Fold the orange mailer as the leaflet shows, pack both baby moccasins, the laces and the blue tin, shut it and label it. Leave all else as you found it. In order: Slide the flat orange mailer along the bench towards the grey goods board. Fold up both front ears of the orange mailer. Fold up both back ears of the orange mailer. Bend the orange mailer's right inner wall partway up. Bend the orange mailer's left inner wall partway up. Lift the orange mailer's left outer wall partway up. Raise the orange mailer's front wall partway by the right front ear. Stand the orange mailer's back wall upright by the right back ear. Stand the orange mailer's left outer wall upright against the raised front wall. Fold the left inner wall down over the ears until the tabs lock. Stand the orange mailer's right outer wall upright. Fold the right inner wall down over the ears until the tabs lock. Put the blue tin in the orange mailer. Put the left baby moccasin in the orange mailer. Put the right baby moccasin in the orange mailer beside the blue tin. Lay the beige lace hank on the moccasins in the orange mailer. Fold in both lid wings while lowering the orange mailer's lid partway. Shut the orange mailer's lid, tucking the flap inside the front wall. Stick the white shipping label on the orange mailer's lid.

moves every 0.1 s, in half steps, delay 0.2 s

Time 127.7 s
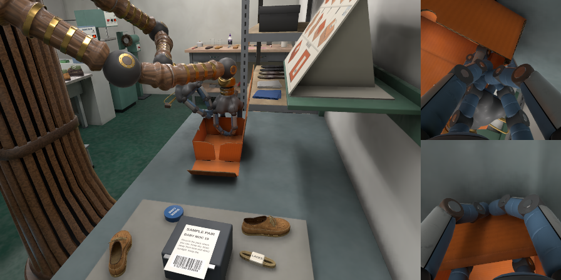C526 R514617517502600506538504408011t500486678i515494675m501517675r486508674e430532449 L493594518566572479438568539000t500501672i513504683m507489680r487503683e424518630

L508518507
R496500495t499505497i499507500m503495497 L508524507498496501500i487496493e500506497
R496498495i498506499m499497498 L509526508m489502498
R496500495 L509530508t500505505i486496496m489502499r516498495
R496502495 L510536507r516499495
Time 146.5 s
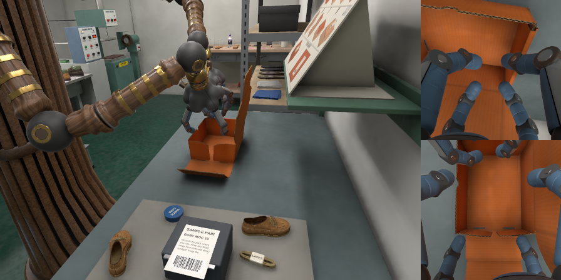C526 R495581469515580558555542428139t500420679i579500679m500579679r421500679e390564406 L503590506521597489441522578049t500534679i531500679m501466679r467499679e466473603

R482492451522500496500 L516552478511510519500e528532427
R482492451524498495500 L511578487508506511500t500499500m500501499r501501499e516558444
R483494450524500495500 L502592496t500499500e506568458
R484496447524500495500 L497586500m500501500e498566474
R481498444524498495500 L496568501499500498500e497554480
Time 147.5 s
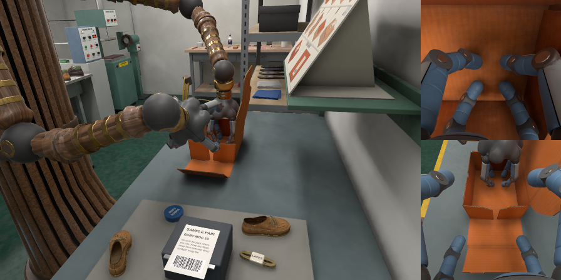C526 R486578440522545586561563452139t500420679i579500679m500579679r421500679e373570405 L508617499500600500448500586044t500532678i531500678m500469679r469500678e474489579

R500538446 Lt500500501
R502548459 Lt500499500i498500500m500502500r502500500
R502560476 Lt500496499i494500498m500507498r506499498
R501566494 Lt500495498i493499497m500508497r507499497
R502566509 Lm500506498
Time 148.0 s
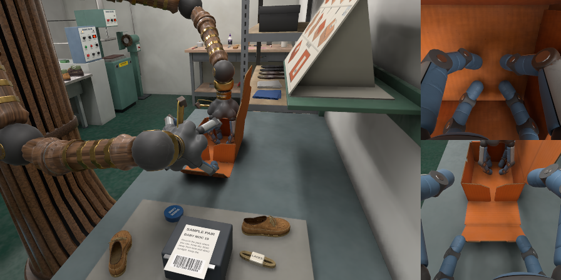C526 R485586424522541589562564455139t500420679i579500679m500579679r421500679e373569400 L508617499500600500448500586044t500532678i531501678m500469678r469500678e474489579

R505558521e503498500 Li498500499m500502499
R508546531 Li499500500
R508534538 Li498500500m500501500r501500500
R507522547 Lr502500500
R508510538
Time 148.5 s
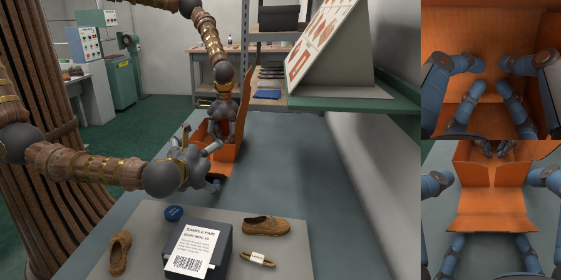C526 R487603427522541589562565455139t500420679i579500679m500579679r421500679e373569401 L508618500499600502448498586034t500529676i525500676m500476675r475500676e475489578

R504504519500500500500 Lr500501500
Rm500501500 Li501500500m500499500r499500500
Lt500499501i502500501m500498501r498500501
Rr499501500 Lt500500501i503500501r497500501
R500500507m499502500r498501500 Lm500497501
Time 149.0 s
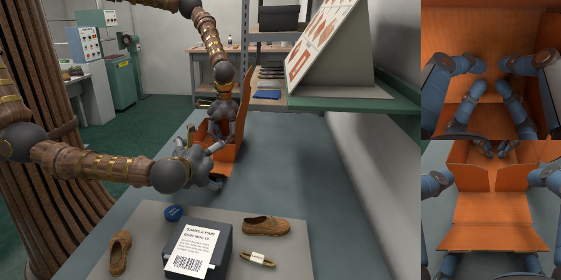C526 R488606435522541589562565455139t500420679i579500679m501579679r421499679e374570404 L508618500499600502448498586033t500529676i523500676m500476675r476500676e475489578

R504500519 Li503500501
R507500530 Li502500501m500498501
R506502535 Lt500498500i501500500m500500501r500500501
R504498529 Li499500500m500501500r501500500
R501486519m498502500r498502500
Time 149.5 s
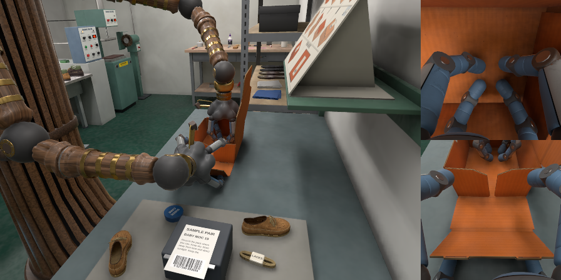C526 R489606439522541588562564455139t500420679i579500679m501579679r421499679e374570405 L508618500499600502448498586034t500529676i524500676m500476675r475500676e475489578

R501474512504500499500
R500464507506500498500 Li501500500
R500458510510500497500m501499501
R502454516513500498500m502498501r502498501 Lm500499500r499500500
R504456519513500498500
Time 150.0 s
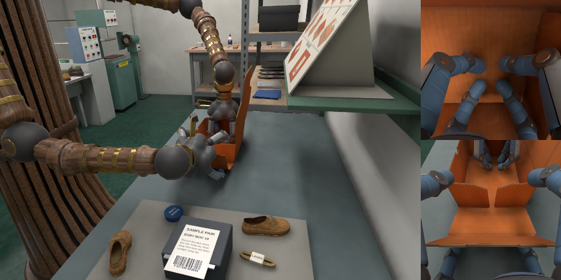C526 R490600442522539589562565456142t500420679i579500679m498582679r418502679e374570406 L508618500499600502448498586034t500529676i524500676m500476675r476500676e475489578

R506460525512500496500m502497500r502497500 Lm500500501r501500500
R505468531509500496500m502497500r503497500 Lt500497500i498500500m500502500
R506476535 Lt500496500i497500499m500503499r503500499
R507488537498500501500i499500500m501499500r501499500 Li498500499m500502499r502500499
R509500536491500502500t500505500i492500500m500492500r507500500 L499514496t500498500i501500500m500499500r499500500
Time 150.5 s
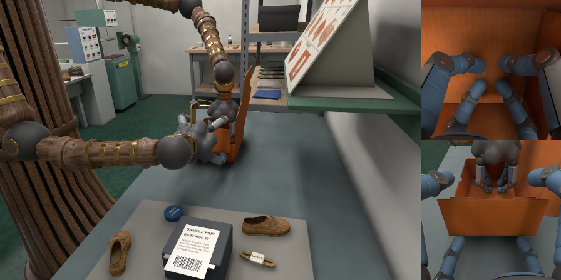C526 R492590449523531592564567462141t500420679i579500679m500581679r419500679e374571408 L508618500499600502448498586033t500529676i524500676m500477675r476500676e475489578

R508508534488500504500t500507500i489500500m499491500r510501500 Lt500504503i510500504m500490504r491500504
R507510527487500502500t500508500i488500500m500489500r511501500 Lt500505504
R504510519487500502500t500510499i487500499m500487499r513501499 Lt500505504m500491504r492500503
R502508516487500502500t500510499i488500499m500487499r513500499 Lt500505503i507500503m500492503r492500503
R502508513488500504500t500499500i504500500m500501500r498500500 Lt500505503i507500503m500492503r493499503
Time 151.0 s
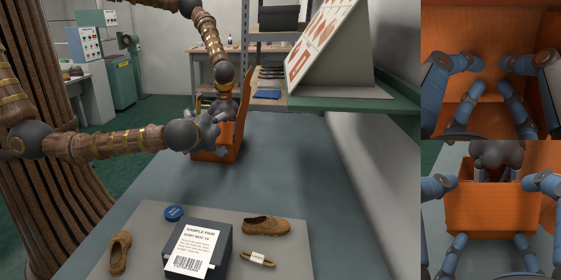C526 R494591458522540589562564455124t500428679i568500679m500571679r430500679e375570409 L508618500499600502448498586037t500530678i527500677m500473676r473500677e475489578

R502508513488500504500t500496501 Li507500503m500492504r493499503
R502508513487500502500t500498501i506500501m500504501r494500501e508496491 Li507500503m500492504r492499503
R504508512487500502500t500502500i501500500r499500500 Lt500505503i508500503m500492504
R504508509487500502500t500504500i497500500m500496500r504500500 Lm500491504r492499503
R504508509488500504500t500505499i492500499m500492499r509500499 Lt500505503
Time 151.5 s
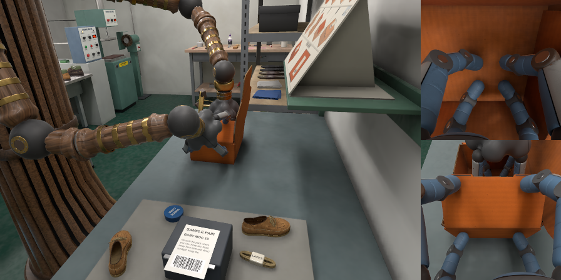C526 R495594461521552583560560447118t500431679i568500679m500569679r431500679e377570409 L508618499499600501448499586041t500531678i530500678m500471678r470500678e475489578

R502506506488500504500t500511498i482500497m500482497r518500497 Li507499503m500491504
R501504504488500504500t500520496i471500494m500471494r529500494 Lm500490504
R501504504490500503500t500518496i475500494m500474494r526500494
R502504506490500503500t500495502i510500503m501506502r494499502 Li506499503
R503504508490500503500t500491503i517500505m502513504r488498504
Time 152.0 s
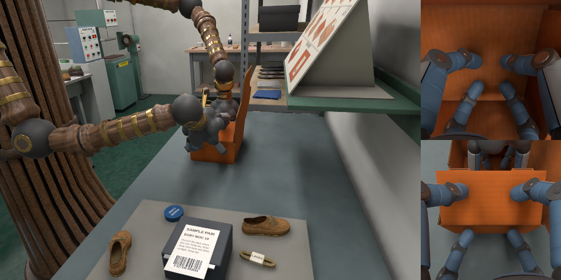C526 R496596462519562576558555440082t500449676i545500675m499550676r450501676e379569408 L509617499500600501448499586042t500532679i532501679m500470678r468500679e475489578

R503506508490500503500i520501505m502517505r484498505 Lm501490503
R502506506488500501500t500501501i508501502m501505502r494499503
R502504503488500501500m500498500 Lt500505502
R501504502488500504500t500504500i496500500m500494499r505500499
R503504500488500504500i494500499m500494499r508500498 Lm501492503
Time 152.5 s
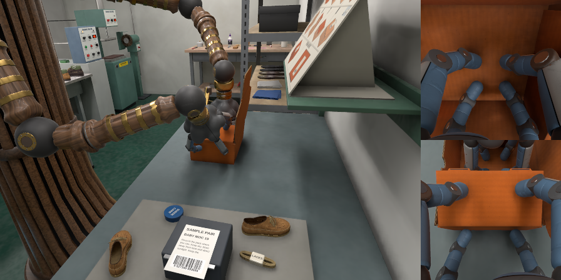C526 R496598463518571569557550434097t500444679i560500679m500560680r439500680e382568408 L509617499500600500448499586045t500531679i532500679m500467679r467500679e474489579

R503504500488500504500t500505500m500499500r508500499 Lr496499502
R501504502487500502500t500503500i494500500r502500500 Li505498502m501493503
R501502502485500503500t500504500
R501502502485500503500i495500500
R502504499485500503500t500505500i494500500 Lm502494503
